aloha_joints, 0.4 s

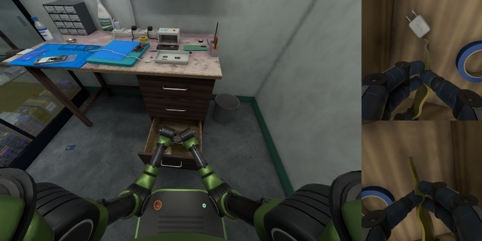R joints -25 8 90 -20 -69 -139, 528 -32 156, -7 7 -99, -97 21 8, 0, tips 0 -6 146, 12 4 148, -12 5 147. L joints -19 7 93 -10 -66 -156, 536 70 164, -8 -7 -99, 100 3 -9, 0, tips 0 6 146, 12 -5 147, -12 -4 148. Torso joints 107. Base. Head 1 52. Camera 107 1 995, 62 1 -79, 1 -100 0
[-0.330, 0.120, 1.627, -0.174, -1.155, -2.729, 0.00, 0.000, 0.006, 0.146, 0.012, -0.005, 0.147, -0.012, -0.004, 0.148, -0.444, 0.145, 1.570, -0.346, -1.200, -2.426, 0.00, 0.000, -0.006, 0.146, 0.012, 0.004, 0.148, -0.012, 0.005, 0.147, 0.107, 0.000, 0.000, 0.000, 0.011, 0.904]

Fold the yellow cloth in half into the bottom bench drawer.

[-0.309, 0.228, 1.379, -0.174, -1.009, -2.724, 0.00, 0.000, -0.005, 0.141, 0.012, 0.002, 0.144, -0.012, 0.005, 0.143, -0.400, 0.247, 1.327, -0.347, -1.047, -2.417, 0.00, 0.000, 0.005, 0.141, 0.012, -0.005, 0.144, -0.012, -0.002, 0.144, 0.107, 0.000, 0.000, 0.000, 0.012, 0.904]
